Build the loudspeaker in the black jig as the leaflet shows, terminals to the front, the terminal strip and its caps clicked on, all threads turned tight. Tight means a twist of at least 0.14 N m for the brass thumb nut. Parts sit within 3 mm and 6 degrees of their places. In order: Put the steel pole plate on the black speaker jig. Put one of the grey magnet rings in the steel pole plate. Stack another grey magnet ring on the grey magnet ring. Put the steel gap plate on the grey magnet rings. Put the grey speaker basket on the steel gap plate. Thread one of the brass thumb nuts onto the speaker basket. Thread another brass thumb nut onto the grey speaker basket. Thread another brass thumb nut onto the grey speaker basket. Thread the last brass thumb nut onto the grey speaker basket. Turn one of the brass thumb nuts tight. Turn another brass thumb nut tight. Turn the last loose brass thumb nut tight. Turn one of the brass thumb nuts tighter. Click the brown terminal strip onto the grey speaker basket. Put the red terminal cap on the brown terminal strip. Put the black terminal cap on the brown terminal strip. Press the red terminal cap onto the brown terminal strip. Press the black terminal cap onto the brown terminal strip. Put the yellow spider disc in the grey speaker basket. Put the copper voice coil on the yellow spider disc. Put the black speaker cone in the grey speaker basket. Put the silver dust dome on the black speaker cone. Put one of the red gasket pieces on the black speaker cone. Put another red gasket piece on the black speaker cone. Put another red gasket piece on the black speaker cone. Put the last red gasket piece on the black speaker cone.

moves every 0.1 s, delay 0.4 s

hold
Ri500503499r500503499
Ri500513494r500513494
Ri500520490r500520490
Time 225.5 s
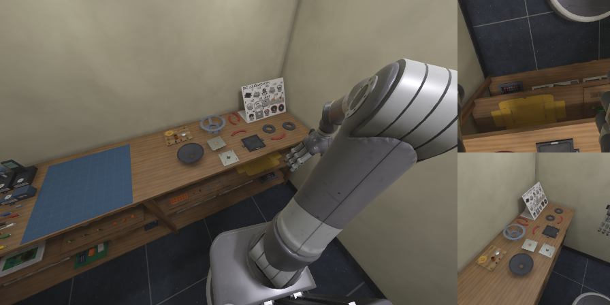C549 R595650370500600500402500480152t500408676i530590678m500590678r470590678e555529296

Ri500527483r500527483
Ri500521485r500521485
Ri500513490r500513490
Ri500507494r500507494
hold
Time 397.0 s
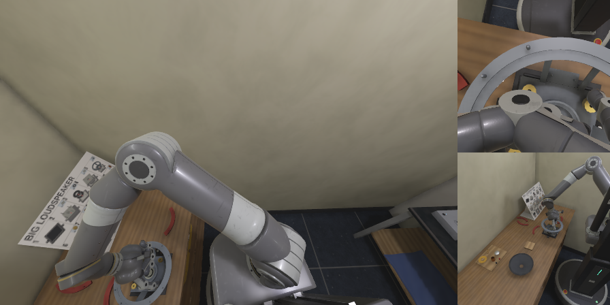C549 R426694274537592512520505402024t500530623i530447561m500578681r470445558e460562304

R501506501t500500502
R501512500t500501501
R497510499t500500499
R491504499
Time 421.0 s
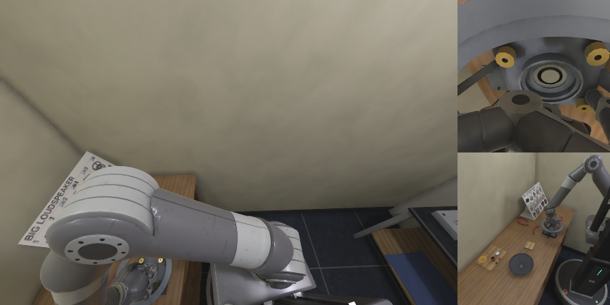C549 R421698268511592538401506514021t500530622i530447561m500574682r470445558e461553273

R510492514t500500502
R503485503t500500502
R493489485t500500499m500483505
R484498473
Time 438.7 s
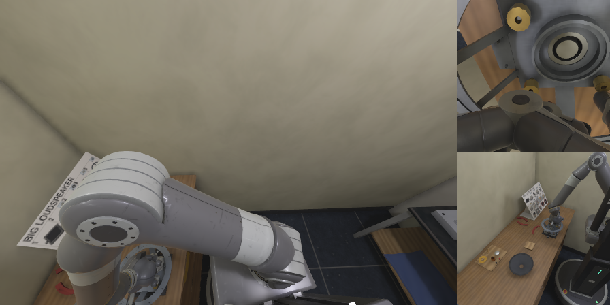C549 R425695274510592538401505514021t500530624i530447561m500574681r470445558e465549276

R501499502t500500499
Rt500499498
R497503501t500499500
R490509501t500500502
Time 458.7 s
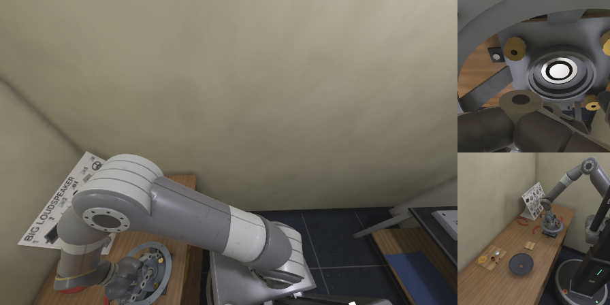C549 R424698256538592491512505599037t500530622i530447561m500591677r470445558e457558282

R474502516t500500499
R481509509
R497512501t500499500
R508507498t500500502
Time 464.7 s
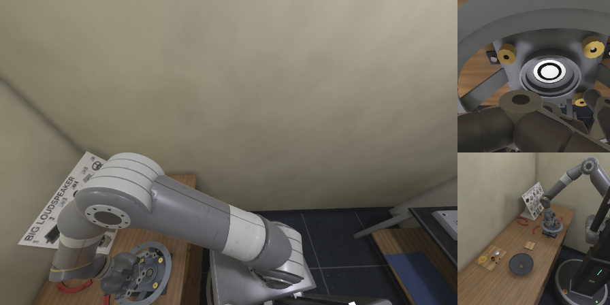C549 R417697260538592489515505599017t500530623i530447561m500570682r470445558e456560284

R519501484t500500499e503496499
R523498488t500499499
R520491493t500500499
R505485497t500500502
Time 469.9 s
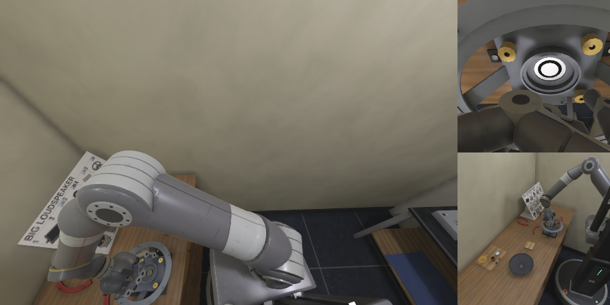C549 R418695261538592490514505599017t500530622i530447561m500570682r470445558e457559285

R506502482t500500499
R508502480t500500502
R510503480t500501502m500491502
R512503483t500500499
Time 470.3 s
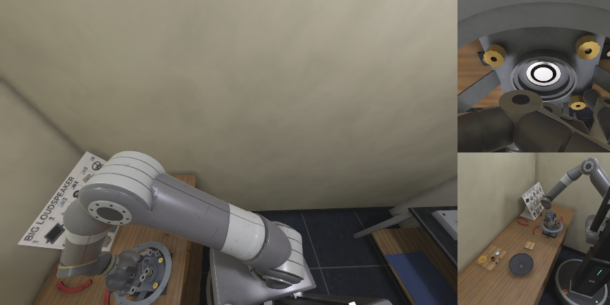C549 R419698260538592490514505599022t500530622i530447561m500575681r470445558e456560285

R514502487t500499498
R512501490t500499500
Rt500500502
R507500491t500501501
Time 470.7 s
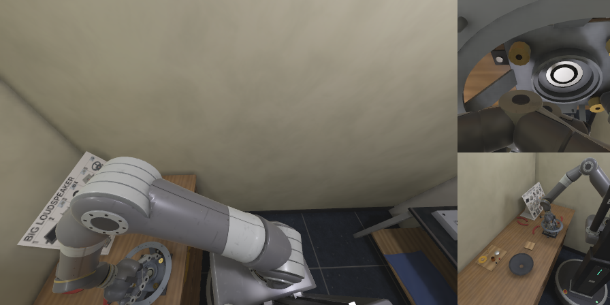C549 R421699255537593492511505599038t500530623i530447561m500592676r470445558e456560281

Rt500500499
hold
R506500491t500500499
R509500491t500500502
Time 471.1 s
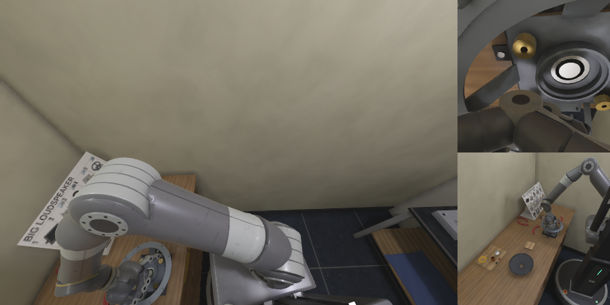C549 R423700255537592492511505599044t500530624i530447561m500598673r470445558e456559281

R510497494t500501501
R508494499t500500499
R501490502
R495485503t500499500
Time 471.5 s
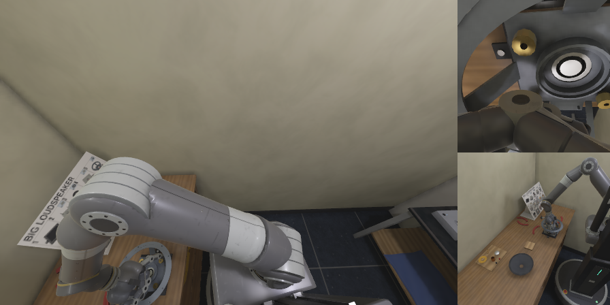C549 R424700254538592491512505599046t500529622i530447561m500599673r470445558e457559281

R488486505t500500502
R479493508t500501502
R478498509t500500499
R489500505
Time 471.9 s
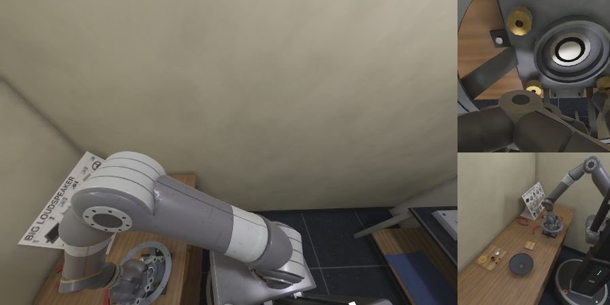C549 R425694256538592490515505599019t500529622i530447561m500572682r470445558e459556283

Rt500500499
R501499499t500500502
Rt500501502
Rt500500499
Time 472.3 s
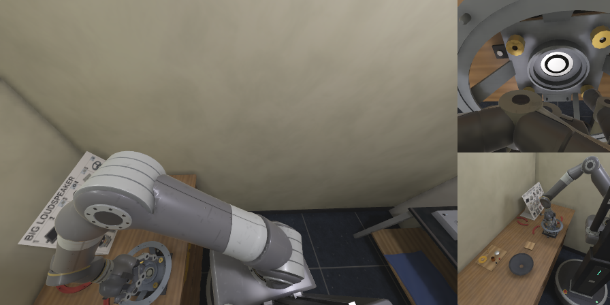C549 R418693259538592489515505599016t500530622i530447561m500570682r470445558e458558284

R500501501
R501506508t500500499
R502511514t500500502
R503511510t500500502
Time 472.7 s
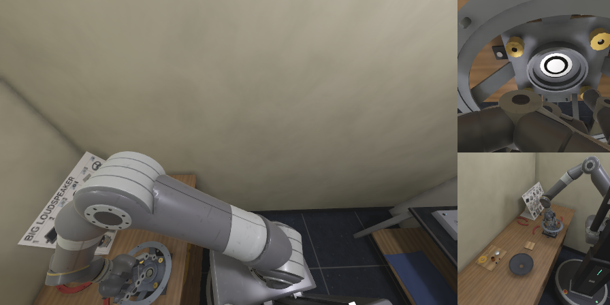C549 R418693258538592489515505599016t500530623i530447561m500570682r470445558e458558283

R503508502t500499499
R504504491t500499498
R505502482t500500499
R507502479t500501502
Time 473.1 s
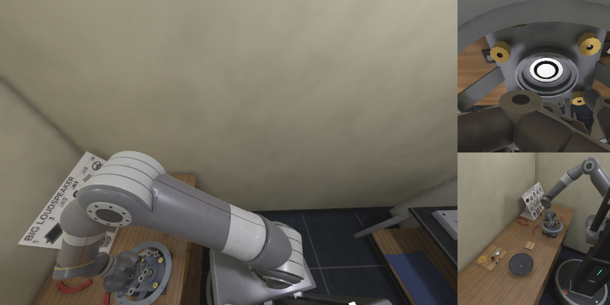C549 R419697262538592489514506599016t500530624i530447561m500570682r470445558e456560285

R510503480t500501502e499501496
R512503484t500500499
R512502487t500499498
Rt500499500
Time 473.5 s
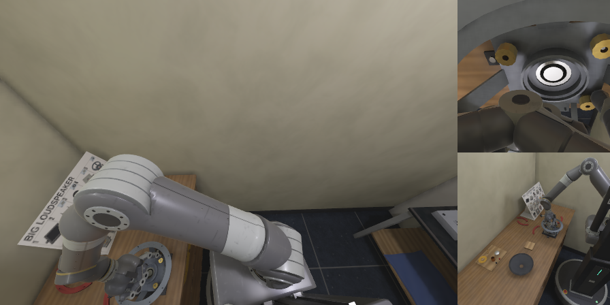C549 R420699257537592491513505599032t500529622i530447561m500585678r470445558e456560282

R510501492t500500502
R510501493t500501502
Rt500500499
R510501492
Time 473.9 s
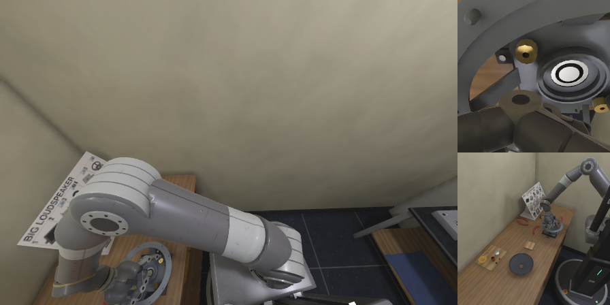C549 R421699254537593492510505599042t500529622i530447561m500595674r470445558e456559281

R513501492t500500499
R517500493t500501501
R517497497t500501501
R513493501t500500499
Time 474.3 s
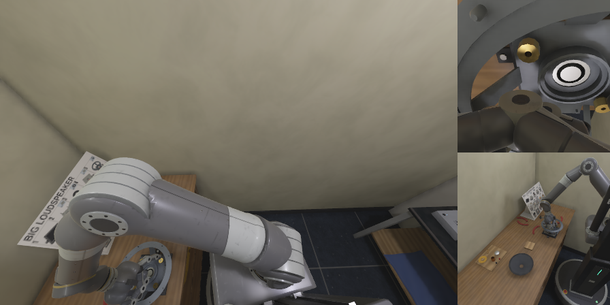C549 R421699254537593492509505600042t500530623i530447561m500595674r470445558e456559281

R503487501t500499499
R493484502t500499500
R482489505t500500502
R477496509t500501501
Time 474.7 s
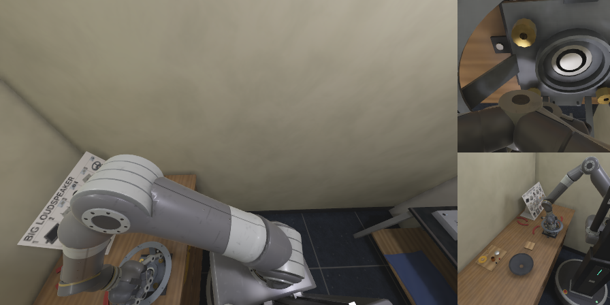C549 R426698255538592491512505599036t500531623i530447561m500590677r470445558e457557282

R483499507t500500499
hold
Rt500499500
Rt500500502
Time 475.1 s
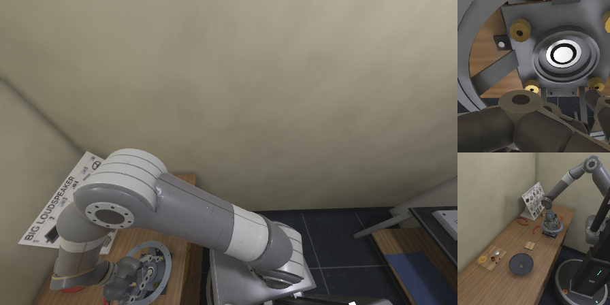C549 R419693258538592490514505599016t500530624i530447561m500570682r470445558e458557284

R500501502t500501501
R501507508t500500499
R502511513
R502510510t500500499
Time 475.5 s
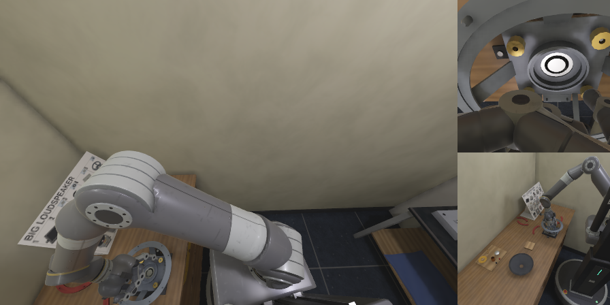C549 R418693258538592489514505599017t500529623i530447561m500570682r470445558e457558284

R502507502t500500502
R504505490t500501502
R506503482t500500499
R508502480t500499498
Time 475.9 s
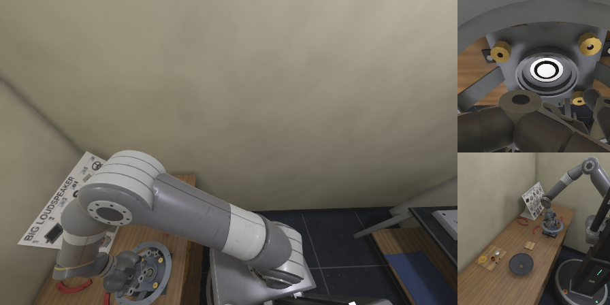C549 R419697262538592489515505599017t500529622i530447561m500570682r470445558e457560286

R510503480t500500499
R513503483t500500502
R515502486t500501502
Rt500500499
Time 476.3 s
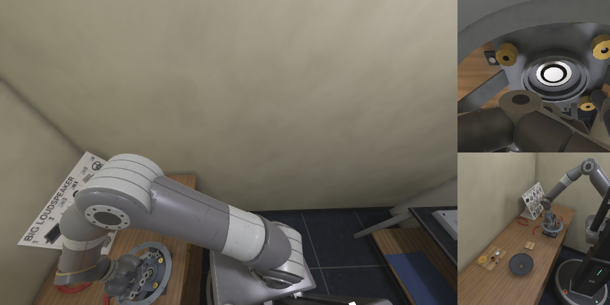C549 R420699257537592491512505599033t500530622i530447561m500586678r470445558e456560283

R513501492t500499498
Rt500499500
Rt500500502
Rt500501501
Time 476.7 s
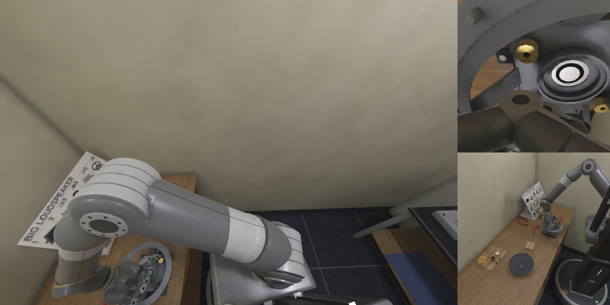C549 R421699254537593492509505600041t500530623i530447561m500595674r470445558e457559281

R514501492t500500499
R516500493
R517497497t500500499
R513493501t500500502
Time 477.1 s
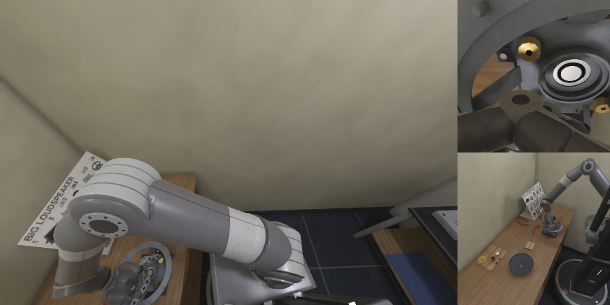C549 R422699254537593493508505600042t500530624i530447561m500595674r470445558e457559281

R503487501t500501501
R495484501t500500499
R495489501
Rt500499500
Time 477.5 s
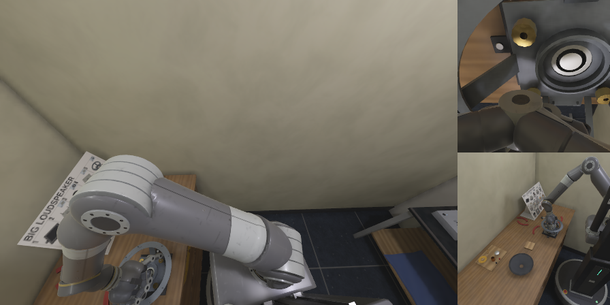C549 R426698255538592491512505599036t500529622i530447561m500589677r470445558e457557282

Rt500500502
Rt500501502
R499498500t500500499
R498488502
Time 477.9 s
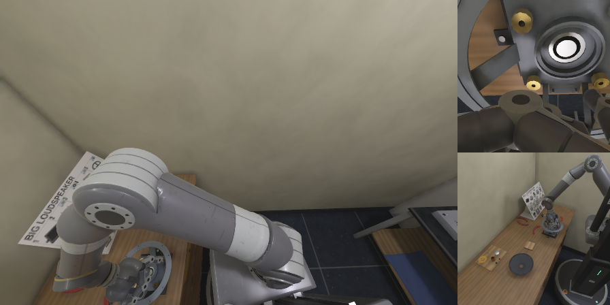C549 R425693256538592490514505599017t500530622i530447561m500570682r470445558e460555283

R496476504t500500499
R496466504t500500502
R497463504499497500500t500501502
R498470504496485505500t500500499
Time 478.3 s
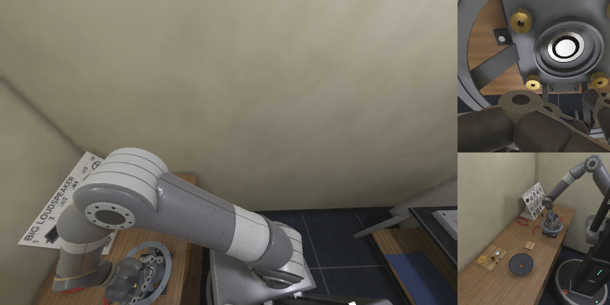C549 R424690256538592489515505599016t500530622i530447561m500570682r470445558e461554283

R498480505492473509500
R499488505491466511500t500500499e517487511
R498494505492464512500t500500502
R498497505493464511500t500500502
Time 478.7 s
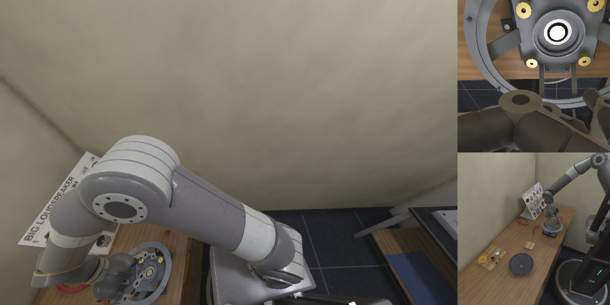C549 R423677258535593491505508600016t500530623i530447561m500570682r470445558e469546283

R499498505494464511500t500499499
R499499506495464511500t500499498
R499499506497464511500t500500499
R498500505499463510500t500501502
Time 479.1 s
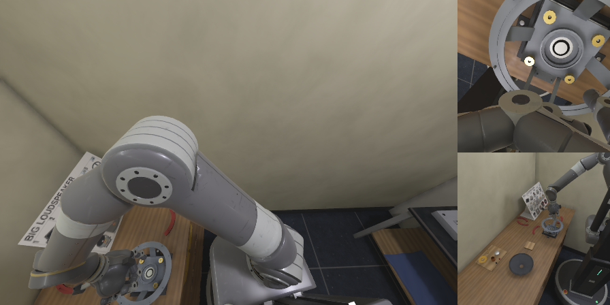C549 R421674260523597494451516586016t500530623i530447561m500570682r470445558e476541287

R498500505500463510500t500501502
R499500506500463509500t500500499
R499499506502463509500t500499498
R498499505504463509500t500499500
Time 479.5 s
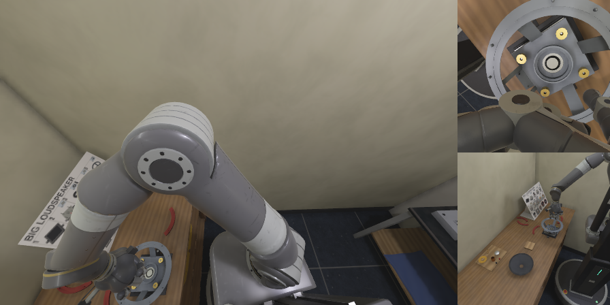C549 R420674263508600498411508545017t500529622i530447561m500570682r470445558e482538290

R498500505505464509500t500500502
R499500505506464508500t500501502
R499500506507463508500t500500499
R499501505509464508500
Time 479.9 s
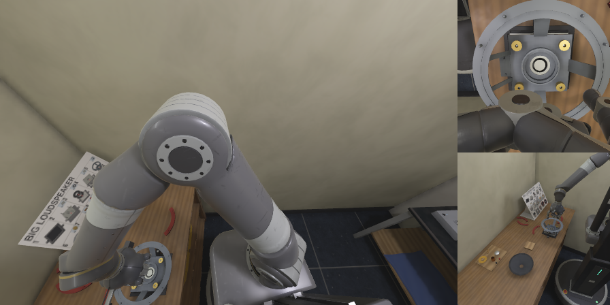C549 R419674266493600502402493482017t500529622i530447561m500570682r470445558e488535291

R499501505510464507500t500500499
R498502505511464507500t500501501
R498503506512465507500t500501501
R499507505513469506500t500500499e500499492
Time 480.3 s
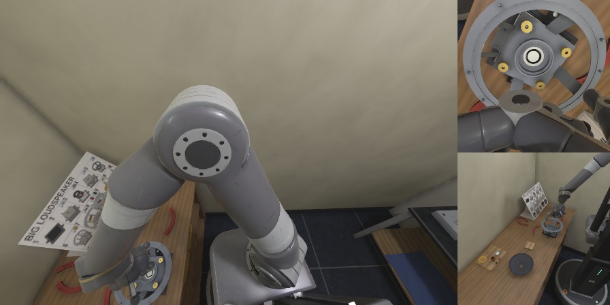C549 R418674268480598506423488437016t500530623i530447561m500570682r470445558e492533290

R499510504512473505500t500499499e495501491
R498517503509480504500t500499500e487505492
R497527501505490502500t500500502e474512498
R496534499t500501501e465520505
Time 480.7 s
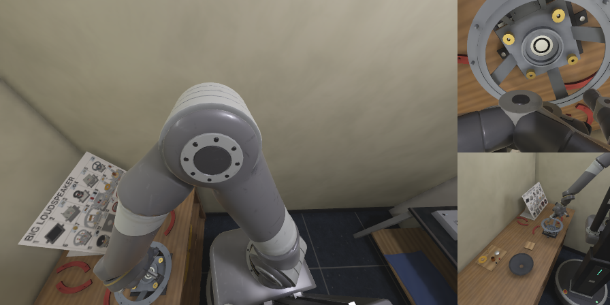C549 R417676270467594509467498406016t500531623i530447561m500570682r470445558e494531287

R494532497t500500499
R494524497
R496512499t500499500
Rt500500502
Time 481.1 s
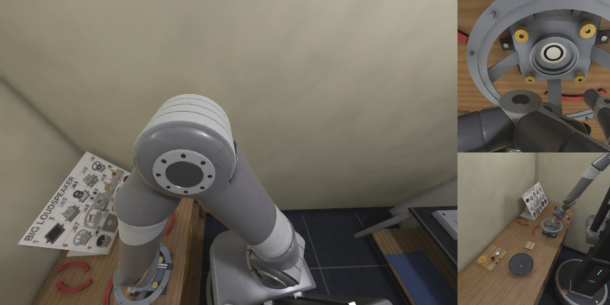C549 R416689271463592510486505401016t500530624i530447561m500570682r470445558e484536287

Rt500501501
Rt500500499
hold
Rt500500499
